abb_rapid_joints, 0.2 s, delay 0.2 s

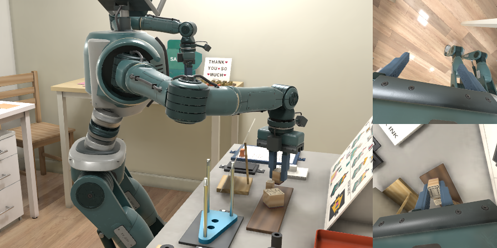R joints 80 69 -87 104 -95 85 -12, 434 -351 50, 0 0 -100, 74 -67 0, 21. L joints 37 117 -31 132 112 -82 25, 263 402 184, 0 0 -100, 0 -100 0, 110. Torso joints 383. Base. Camera 102 -1405 473, 8 96 -25, 100 -8 0
T_ROB_R: MoveAbsJ [80.2,68.6,-87.1,104.4,-94.9,84.9,-11.8], vmax, fine, tool0;
T_ROB_R: g_MoveTo 20.9;
T_ROB_L: MoveAbsJ [37.1,117.3,-31.2,131.5,112.0,-82.5,24.5], vmax, fine, tool0;
T_ROB_L: g_MoveTo 110.0;
Set_torso [382.9];
Set_base [0.0,0.0,0.0];

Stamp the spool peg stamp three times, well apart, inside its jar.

T_ROB_R: MoveAbsJ [86.1,57.8,-86.0,99.0,-92.0,90.8,10.3], vmax, fine, tool0;
T_ROB_R: g_MoveTo 0.3;
T_ROB_L: MoveAbsJ [37.2,117.3,-31.3,131.5,112.0,-82.4,24.5], vmax, fine, tool0;
Set_base [-0.1,-0.1,0.0];
